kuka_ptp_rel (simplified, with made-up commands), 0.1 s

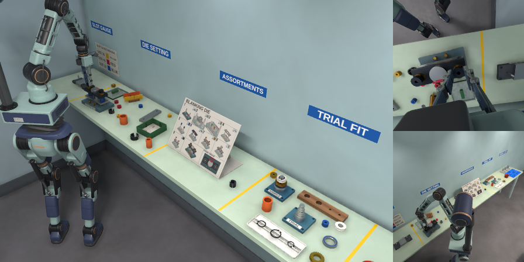R joints 37 28 30 119 -22 39 -138, 438 -87 149, 0 0 -100, 57 82 0, 31. Torso joints 420. Base. Camera -1578 -991 1089, 84 8 -53, 10 -100 0

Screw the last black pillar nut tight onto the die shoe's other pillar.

PTP_REL {A1 -2.40, A2 -0.39, A3 -2.76, A4 -0.12, A5 2.01, A6 -0.40, A7 9.97}
GRIP(0.0)
